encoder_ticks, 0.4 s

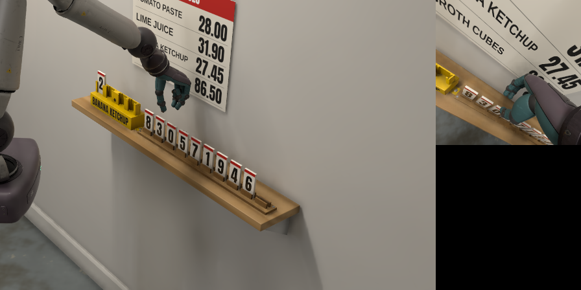R joints -35 17 -3 106 14 20 -17, 474 299 978, 1 1 -100, 78 62 1, 27, tips 15 26 124, 23 68 126, 7 68 126, -10 40 66, -22 39 59. Torso joints 627. Camera 409 -1344 1737, 11 88 -47, 99 -8 8
1645,2242,2011,3257,2205,2273,1852,27,15,26,124,23,68,126,7,68,126,-10,40,66,-22,39,59,627

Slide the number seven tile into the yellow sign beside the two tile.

1894,2289,2116,3215,2340,2307,1589,27,15,26,124,24,68,126,7,67,126,-10,40,65,-21,39,59,627
